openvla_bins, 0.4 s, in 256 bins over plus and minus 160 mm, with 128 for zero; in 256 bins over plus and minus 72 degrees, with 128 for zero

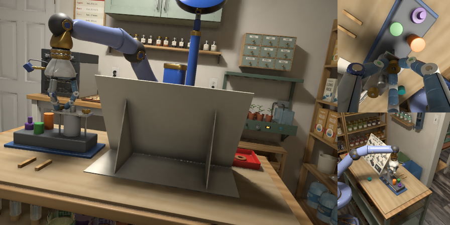R -360 -25 781, -10 98 18, 5 -18 98, 21, tips 0 -19 146, 16 9 146, -16 8 147. Base. Camera 313, 11 -98 -18

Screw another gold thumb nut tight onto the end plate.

127 128 128 123 171 137 11 128 128 128 128 128 128 128 128 128 128 128 128
